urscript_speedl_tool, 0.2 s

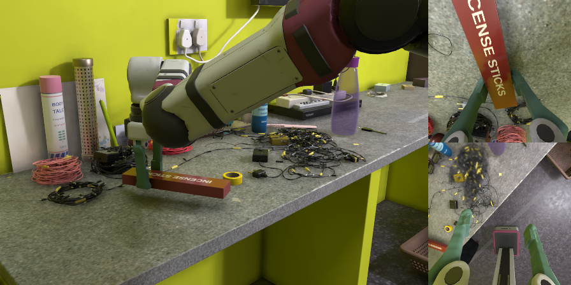R 445 57 997, -11 97 22, 93 18 -33, 100. L -131 310 790, 0 100 -1, -33 0 -95, 43. Camera 355, 0 29 96, 100 0 0

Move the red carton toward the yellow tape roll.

speedl(in_tool([0.022, 0.012, -0.008, 0.01, 0.04, 0.02]), a=5) # right
rq_move(0) # right
speedl(in_tool([0.025, -0.107, 0.025, 0.04, -0.01, 0.54]), a=5) # left
rq_move(169) # left
